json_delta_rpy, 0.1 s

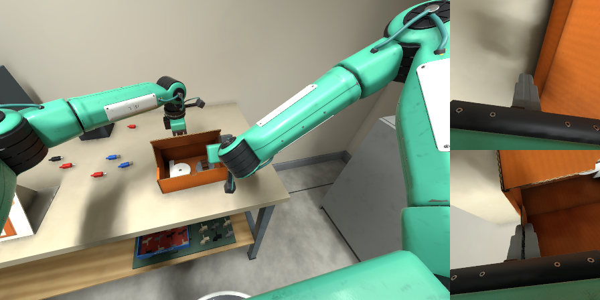R 561 -108 127, 81 3 -59, -2 100 3, 2. L 686 20 73, -1 1 -100, -100 -5 0, 0. Base. Camera 136 -20 527, 71 -17 -69, -23 -97 0

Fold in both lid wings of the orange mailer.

{"right": {"grip": 0.00}, "left": {"position": {"x": -4.0, "y": -0.7, "z": -4.3}}}
